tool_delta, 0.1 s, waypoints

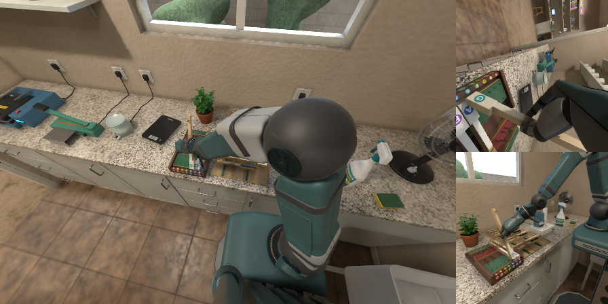R -178 578 418, 5 80 60, -99 -4 15, 1, tips 15 35 124, 16 57 126, 6 45 63. Base. Head 10 56. Camera 758, 0 83 56, 100 0 0

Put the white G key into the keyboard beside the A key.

R491500532500499500499t501510497i502491497 B500500500
